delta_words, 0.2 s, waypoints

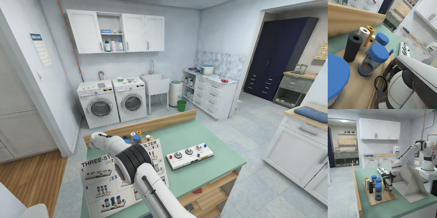R -258 765 622, 1 100 -1, 91 0 41, 31, tips 22 30 159, 22 103 160, 9 62 105, -14 57 94, -30 56 85. Base. Camera 1644, 0 48 88, 100 0 0

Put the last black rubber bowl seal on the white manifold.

R down 2 close 7t501505495i501495496m500500500r500500500l500500500 B500499500
